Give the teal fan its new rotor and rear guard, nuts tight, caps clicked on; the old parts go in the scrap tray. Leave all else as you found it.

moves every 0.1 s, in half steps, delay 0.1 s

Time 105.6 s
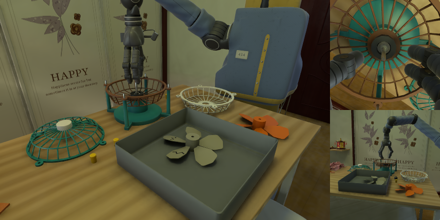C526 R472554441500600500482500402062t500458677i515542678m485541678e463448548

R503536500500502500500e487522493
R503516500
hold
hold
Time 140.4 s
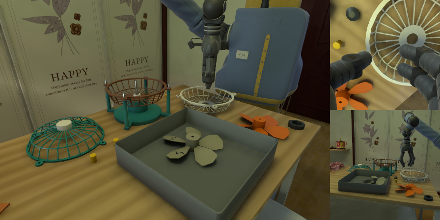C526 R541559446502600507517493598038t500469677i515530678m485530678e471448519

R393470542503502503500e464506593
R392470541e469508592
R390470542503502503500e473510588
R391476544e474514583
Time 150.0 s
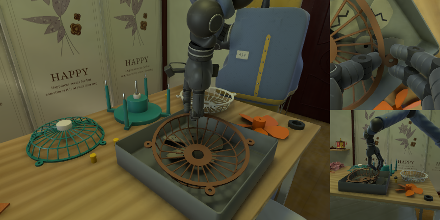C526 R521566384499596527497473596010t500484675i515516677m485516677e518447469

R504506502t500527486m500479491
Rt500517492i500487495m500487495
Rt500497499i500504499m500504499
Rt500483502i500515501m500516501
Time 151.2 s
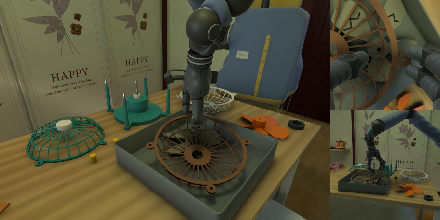C526 R521569384499596526497474596052t500464677i515539678m485539678e516448469

Ri500498500m500497500
Ri500497500m500497500
Ri500497500m500496499
R503508500i500497500m500496499
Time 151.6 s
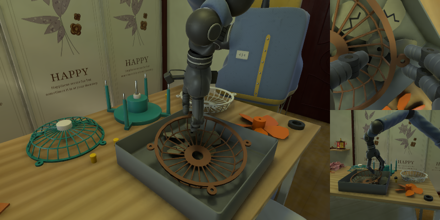C526 R521569384499596526497474596050t500465677i515536678m485537678e516448469

R504518502i500497500
R503516507m500497500
R501502514
R503474513
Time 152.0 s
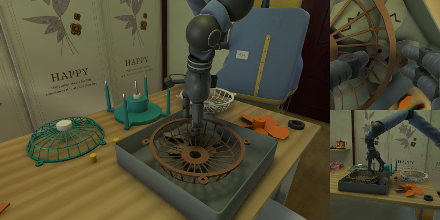C526 R521572384499596527497473596046t500465677i515534678m485533678e515450468

R503452507i500499500
R504442502i500501500m500501500
R503446500
R503464500i500501500
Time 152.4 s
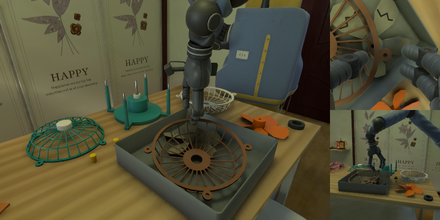C526 R521563386499597526497474597046t500465677i515533678m485533678e516445472

hold
R503496500
hold
R503496500t500503500i500497500m500498500
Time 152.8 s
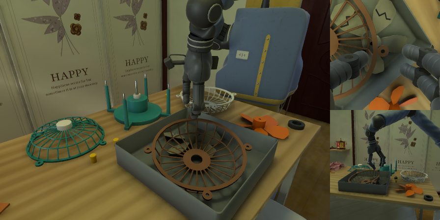C526 R521561386499597526497474596046t500465677i515534678m485533678e517443472

R505490506500510500500t500506499i500496499m500496500
R508484514498524501500t500502500i500498500m500499500
R514486527498546501500t500507498i500495499m500495499
R520494538497564503500t500516495i500487497m500488497
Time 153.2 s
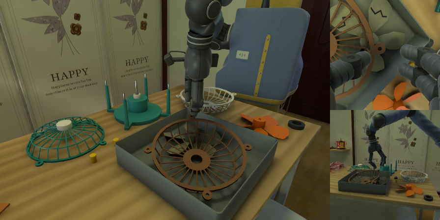C526 R522559387502597525508475596040t500468676i515531678m485531678e515443474

R524498545497574503500t500502500i500499500m500499500
R526498546496578501500t500495502e393538558
R526498546496578501500i500506502m500506502
R526498546497578503500
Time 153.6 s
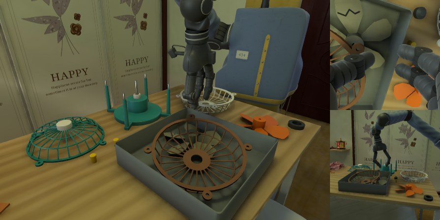C526 R527559396512598518557478579033t500472676i515528677m485528677e495448485

R525500544498578501500
R527498543498578501500e421546558
R526500546498578501500e431540558
R529504546500580503500
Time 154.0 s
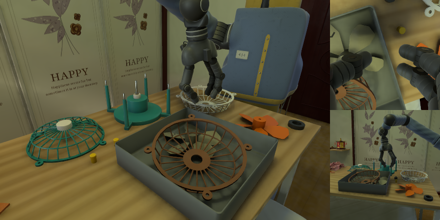C526 R532559405518598508591481537038t500469677i515529678m485529678e477457498

R529512546501582504500
R529516546501582504500e458538534
R528518547501582504500e465530533
R528516547503582503500e473524527
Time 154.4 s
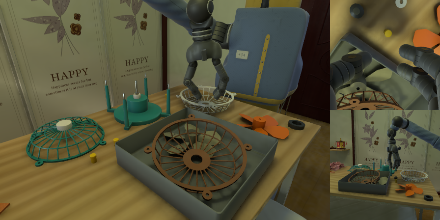C526 R537562414516599497597484481038t500469677i515529678m485529678e466464508

R529516546503582503500e480520516
R529516546504580502500e485516510
R531518545504580502500e491512502
R529518546504582502500e497508497
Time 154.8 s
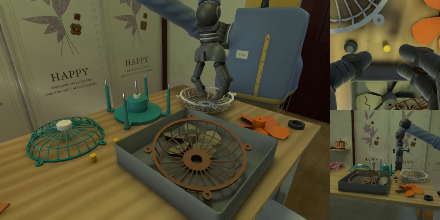C526 R543566424510599491570486430038t500469677i515529678m485529678e462467512

R529516546504580502500e505500493
R528516541504576502500e520468497
R522512534504562502500e524462498
R517506525504546502500e521464501
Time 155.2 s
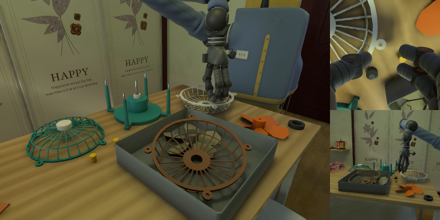C526 R548570432503599490523489403038t500469677i515529678m485529678e464465510

R510504515503526500500e511482501
Re503492503
hold
hold
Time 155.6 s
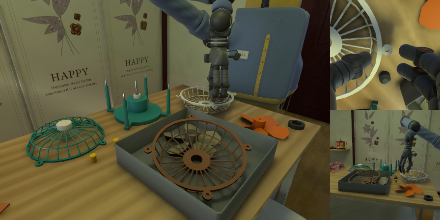C526 R549571435501600491507491401038t500469677i515529678m485529678e468459510

R504514502
R505532503
R503538503
R501532502
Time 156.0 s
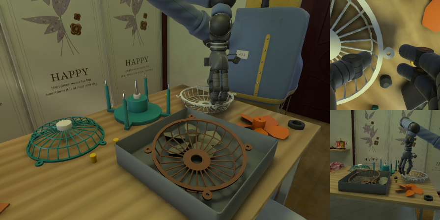C526 R550575435501600491507491401038t500469677i515529678m485529678e467461509

R503528503
R504524502
R503514500498500501500e497508497
hold
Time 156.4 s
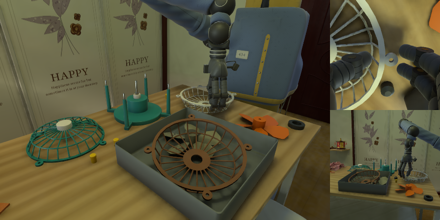C526 R549581435501600491507491401038t500469677i515529678m485529678e466466506

hold
Rt500504500i500496500m500496500
Rt500505500i500495500m500495500
Rt500505500i500495500m500495500
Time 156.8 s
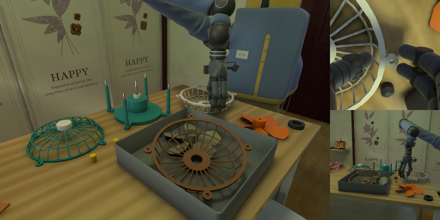C526 R549582436501600490507490401034t500471677i515528678m485528678e466465506

Rt500505500i500495500m500495500
Rt500505500i500495500m500495500
Rt500505500i500495500m500495500
Rt500505500i500495500m500495500
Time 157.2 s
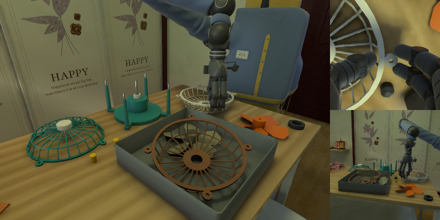C526 R549582435501600490507490401022t500477677i515522678m485522678e466465506

Rt500505500i500495500m500495500
Rt500499500i500498500m500499500
Rt500511496i500491497m500491497
Rt500523489i500483492m500482492
Rt500532483i500476489m500476489
hold
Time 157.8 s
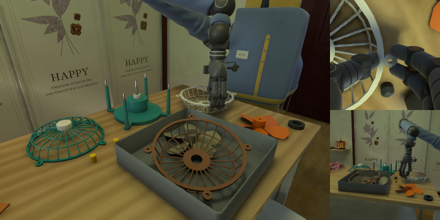C526 R549582435501600490507490401011t500483676i515516677m485517677e466465506

Ri500478490m500477490
Rt500528485
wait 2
R502496499503500500500
R502494499
R502488499506500501500
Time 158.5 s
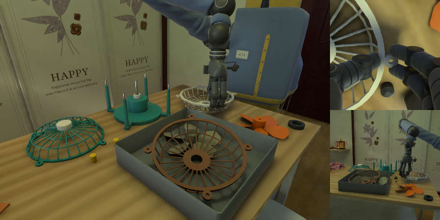C526 R549582435501600491507491401010t500484675i515516677m485517677e466465506

R503484500
R503480500506500501500
R503480500506500501500
R503476500506500501500
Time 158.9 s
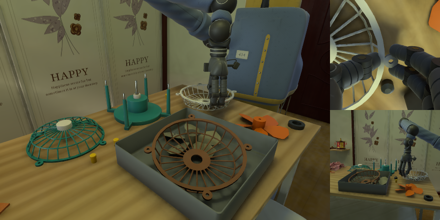C526 R549579435501600494507494400010t500484675i515515677m485517677e467464506

R503474500
R503470500503500500500
R503472500
R503482500
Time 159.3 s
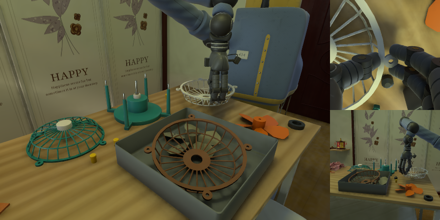C526 R549574435501600496507496400010t500484675i515515677m485517677e469461506

R502492499
hold
hold
R490472498501502502500e505474522
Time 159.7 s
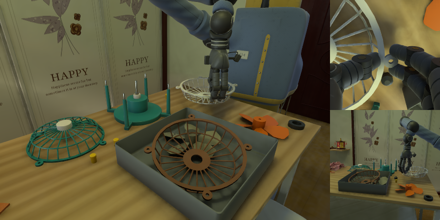C526 R549572435501600496507496400010t500484675i515515677m485517677e469460507

R474446493501504502500e516440546
R457420488500504500500e515434563
R446408484500506500500e505452563
R432404480501506502500e498468555
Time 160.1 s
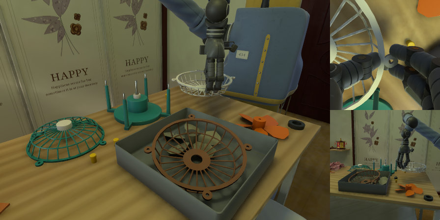C526 R542561433501600496505496400010t500484675i515515677m485517677e472451515

R424414476501508502500e502470550
R412434473500510503500e514458550
R402456471500510503500e528446547
R392474468500510503500e525458534
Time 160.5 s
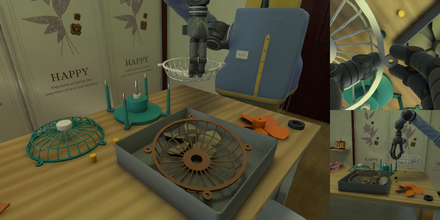C526 R525545428500600496499496400010t500484675i515515677m485517677e473443526

R388486467500510503500e507486518
R386494466500510503500e491508505
R386496466500512503500e488514497
R386496466500512503500e490514490
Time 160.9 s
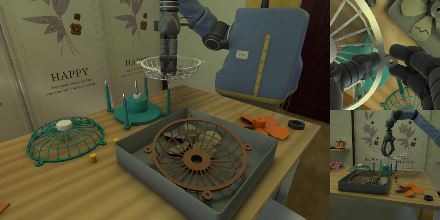C526 R501542422500600496491496400010t500484675i515515677m485517677e475438531

R388496467499512506500e493514485
R391496467499510506500e495514481
R398498469500510503500e497514477
R416498475500508503500
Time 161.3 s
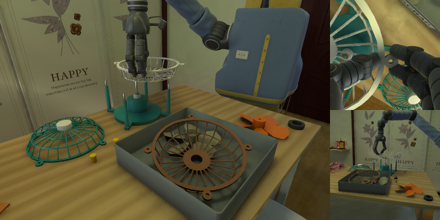C526 R477542415499600495483495401010t500484675i515515677m485517677e474441529

R439498482500506503500
R472496491
R493496498
R503498500500500503500
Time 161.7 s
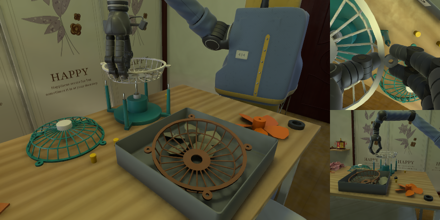C526 R466542412498600495480495402010t500484675i515515677m485517677e473442526

hold
R504500499
R506514498501500502500
R505532496
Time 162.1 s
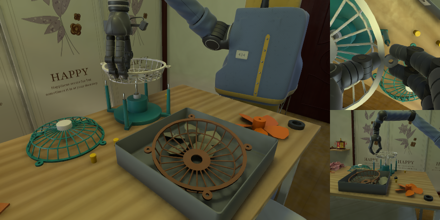C526 R466542412497600495480494402010t500484675i515515677m485517677e473443526

R503546497
R503550500e481526492
R504546502e484524493
R504536502e487522493
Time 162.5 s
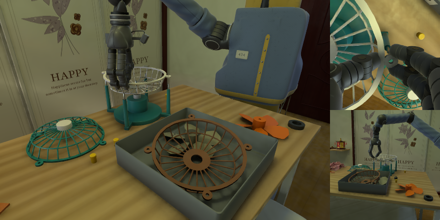C526 R466552411497600495480495402010t500484675i515515677m485517677e470447524

R504518499e491516495
R504504499e496508495
R503496500e497504497
Re497504497
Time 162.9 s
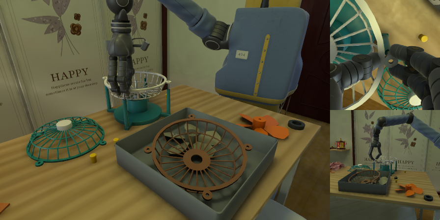C526 R466556411497600495480495402010t500484675i515515677m485517677e469449524

hold
hold
R503500500
R503504500
R503508500502500499500
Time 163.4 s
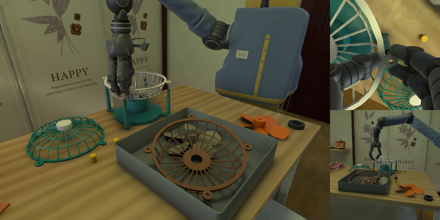C526 R466557411497600495480495402010t500484675i515515677m485517677e469449524

R503508500
R501508502
R503508500
R503508500
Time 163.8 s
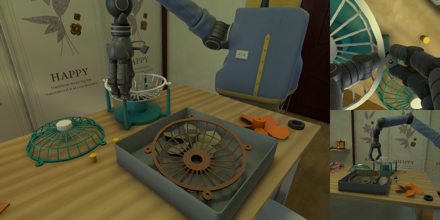C526 R466559411498600496480495402010t500484675i515515677m485517677e468450523

R503508500
R501508502
R501508502
R503508500
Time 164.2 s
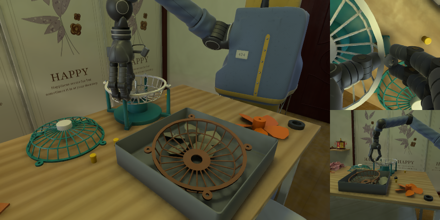C526 R466561411498600496480495402010t500484675i515515677m485516677e467452523

R503508500
R503504500
hold
hold
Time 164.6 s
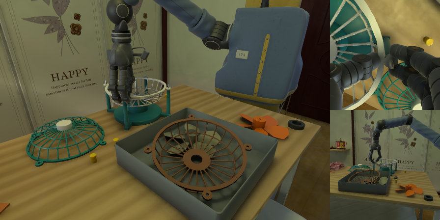C526 R466563411498600496480495402010t500484675i515515677m485516677e466453523

R503498500500502500500t500527486i500479491
Rt500518491i500487494m500486494
Rt500500498i500502499m500501499
Rt500487501i500513501m500512501
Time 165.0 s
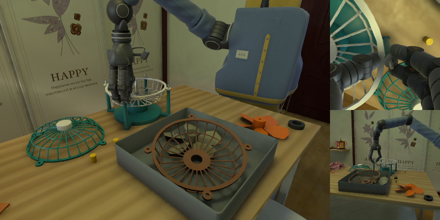C526 R466563411498600495479495402010t500483675i515516676m485517677e466453523

Rt500485502i500514502m500513501
Rt500486502i500515502m500514501
Rt500494501i500507501m500506501
R504490502t500499500i500501500m500501500
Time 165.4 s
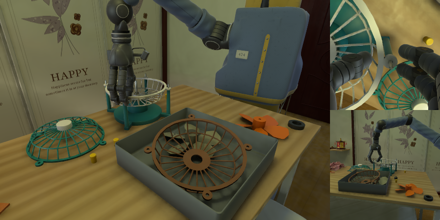C526 R466564411498600496479495402039t500468677i515530678m485530678e466453523

R504468502e510486502
R510446500500496500500t500495500i500505500m500505500e517476505
R528438500500484500500t500489500i500511500m500511500e521470504
R551446503500472500500e522470502
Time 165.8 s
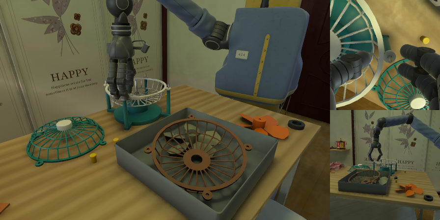C526 R467557411498600495481495402044t500466677i515533678m485533678e468450524

R574468502500460500500e522474498
R594488502500450500500
R609498502503440500500
R618498503503434500500e526480482
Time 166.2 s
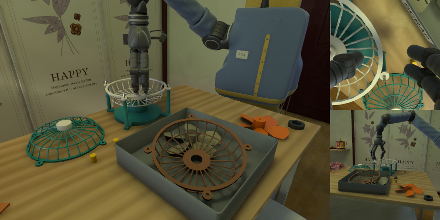C526 R483551411499600495512495401061t500458677i515541678m485541678e473443524

R623498504502432499500e531476481
R622502505502432499500e529480479
R622510505502432499500e527484470
R621520503502432499500e528490465
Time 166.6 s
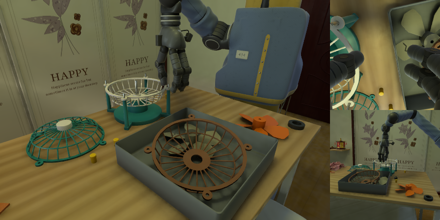C526 R508552412500600496558497418061t500457677i515541678m485541678e480438520

R619524502502434499500e531492459
R619526502502434499500e533494455
R621526503502434499500e536492453
R621528503499434498500e540492450
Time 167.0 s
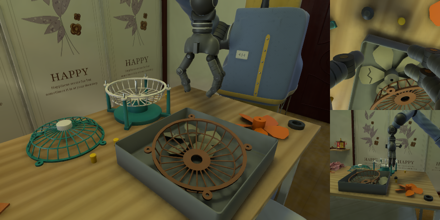C526 R532558412501600498589498455061t500457677i515541678m485541678e488435512

R621528503499434498500e545494448
R619526504500434500500e551494446
R619526504502434499500e556496442
R619526504502434499500e559496442
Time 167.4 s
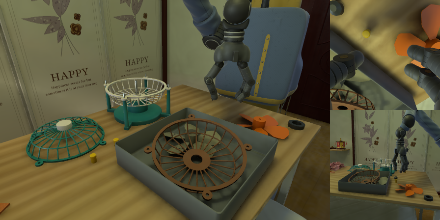C526 R557564413501600499600499501061t500457677i515541678m485541678e499432501

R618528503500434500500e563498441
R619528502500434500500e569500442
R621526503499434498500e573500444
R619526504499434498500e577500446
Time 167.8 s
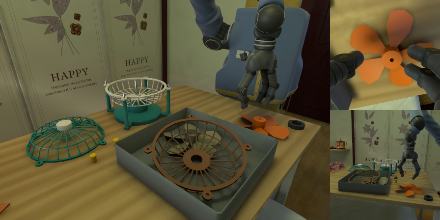C526 R582570413501600500588499547061t500457677i515541678m485541678e514430488

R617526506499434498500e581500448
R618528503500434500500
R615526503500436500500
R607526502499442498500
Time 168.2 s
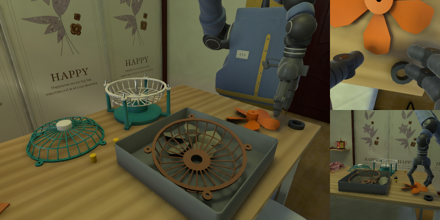C526 R606576414500600501556500583061t500457677i515541678m485541678e533430477

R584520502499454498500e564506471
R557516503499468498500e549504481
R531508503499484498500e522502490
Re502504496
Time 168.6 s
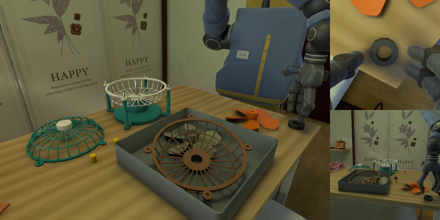C526 R621580414500600500529500596061t500457677i515541678m485541678e548430471

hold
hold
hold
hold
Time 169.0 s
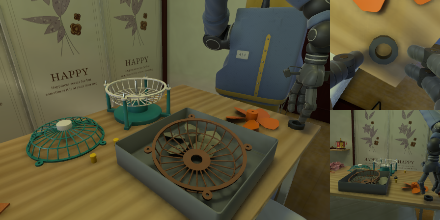C526 R622581414500600500528500596061t500457677i515541678m485541678e548431470

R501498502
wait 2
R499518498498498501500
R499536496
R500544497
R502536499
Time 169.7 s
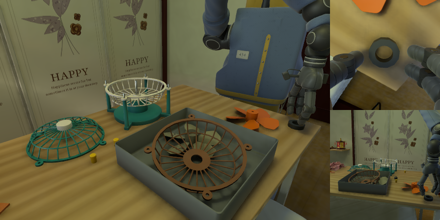C526 R621584414500600499527501596061t500457677i515541678m485541678e549433468

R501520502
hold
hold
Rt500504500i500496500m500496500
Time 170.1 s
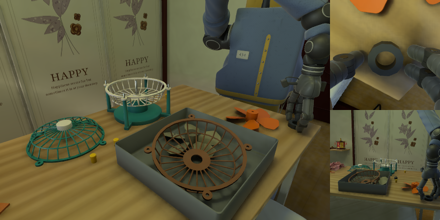C526 R621589413500600499527501596061t500457677i515541678m485541678e549436465

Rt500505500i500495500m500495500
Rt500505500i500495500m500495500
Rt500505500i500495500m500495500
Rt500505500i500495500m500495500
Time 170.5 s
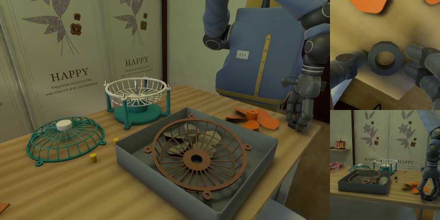C526 R621589413500600499527501596053t500462677i515537678m485537678e549436465

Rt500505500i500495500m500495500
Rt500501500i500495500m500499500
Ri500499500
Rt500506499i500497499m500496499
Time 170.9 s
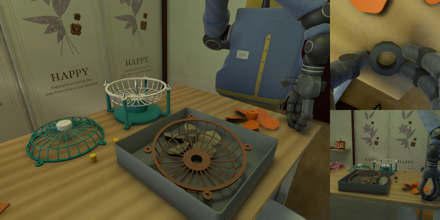C526 R621589413500600499527501596046t500465677i515533678m485534678e549436465

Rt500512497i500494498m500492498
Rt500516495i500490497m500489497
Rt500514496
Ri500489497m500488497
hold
